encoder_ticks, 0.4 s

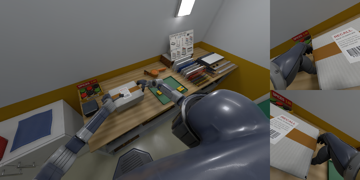R joints -106 -47 92 72 -114 33 173, 565 -346 121, 16 22 -96, 99 2 17, 76, tips 12 3 125, 16 95 125, 4 94 125, -13 96 121, -27 96 107. L joints 1 37 -66 68 -9 -61 82, 562 -68 122, 19 -18 -96, -98 -14 -17, 70, tips 8 -7 125, 18 -92 126, 4 -92 125, -13 -97 121, -27 -94 107. Torso joints 776. Base. Head -29 51. Camera 102 -41 782, 55 -31 -78, -49 -87 0
845,1508,3091,2872,751,2425,4015,76,12,3,125,16,95,125,4,94,125,-13,96,121,-27,96,107,2055,2473,1296,2827,1940,1357,2985,70,8,-7,125,18,-92,126,4,-92,125,-13,-97,121,-27,-94,107,776,0,0,2048,1717,2624

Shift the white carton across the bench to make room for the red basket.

842,1510,3089,2879,757,2425,4012,80,15,0,125,21,94,126,4,95,125,-13,96,121,-28,97,106,2051,2475,1295,2828,1940,1363,2987,78,15,-1,125,21,-94,126,4,-94,125,-13,-96,122,-28,-97,106,776,0,0,2048,1717,2624
